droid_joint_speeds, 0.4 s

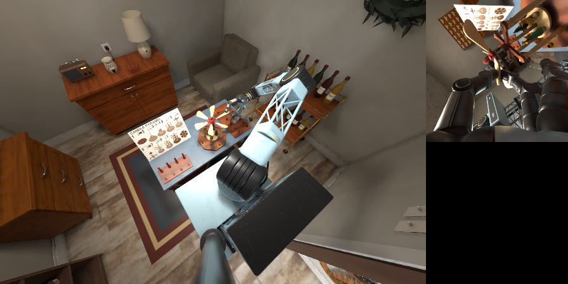R joints 73 80 33 74 12 88 76, 544 -354 300, 6 95 -31, -60 -21 -77, 0, tips 0 -9 175, 30 97 176, 0 12 177, -30 94 176. Torso joints 756. Camera -6 165 1150, 40 -28 -87, -57 -82 0

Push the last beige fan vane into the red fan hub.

[-0.01, -0.01, 0.00, 0.05, 0.01, -0.05, -0.01, 1.00, 0.000, 0.000, 0.000, 0.000, 0.000, 0.000, 0.000, 0.000, 0.000, 0.000, 0.000, 0.000, 0.000]
